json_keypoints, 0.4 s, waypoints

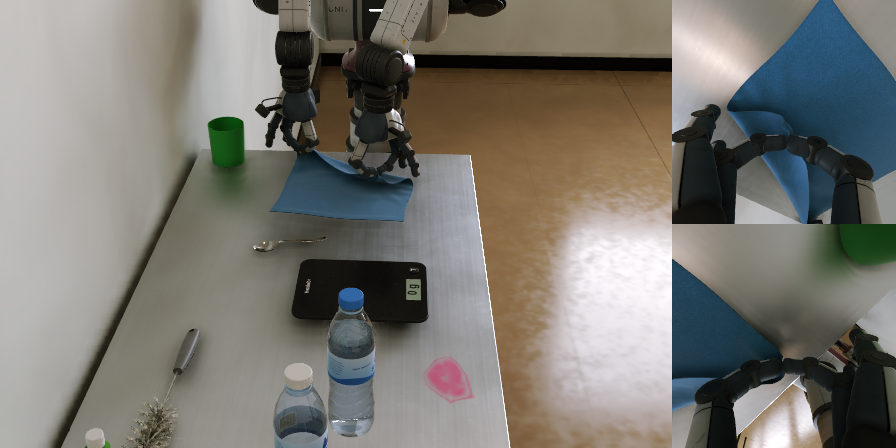R 391 -161 919, -1 0 -100, -74 -68 1, 0, tips 0 -11 129, 23 79 145, 0 5 131, -23 79 145. L 519 14 932, 0 0 -100, 56 -83 0, 0, tips 0 11 128, 23 -78 145, 0 -4 130, -23 -77 145. Camera 2088 52 1748, -86 -7 -51, -7 100 -1
{"right": {"points": [392.1, -161.2, 1039.4, 398.5, -154.5, 919.3, 383.8, -168.1, 919.5], "thumb": [0.0, -11.5, 129.1], "index": [23.0, 79.3, 144.6], "middle": [0.0, 4.7, 131.5], "ring": [-23.0, 78.7, 144.8]}, "left": {"points": [519.0, 14.6, 1052.2, 524.8, 5.9, 932.3, 513.6, 22.5, 932.2], "thumb": [0.0, 11.2, 128.2], "index": [23.0, -77.9, 145.2], "middle": [0.0, -3.9, 130.4], "ring": [-23.0, -77.2, 145.4]}}

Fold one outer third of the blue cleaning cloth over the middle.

{"right": {"points": [410.1, -161.7, 1071.9, 417.3, -155.1, 951.8, 402.8, -168.9, 951.9], "thumb": [0.0, -7.2, 127.0], "index": [23.0, 82.2, 143.2], "middle": [0.0, -1.4, 127.4], "ring": [-23.0, 82.7, 142.8]}, "left": {"points": [526.2, 22.1, 1033.8, 531.5, 13.7, 913.8, 520.4, 30.3, 913.8], "thumb": [0.0, 5.4, 125.3], "index": [23.0, -78.2, 145.1], "middle": [0.0, 5.8, 124.4], "ring": [-23.0, -77.2, 145.5]}}
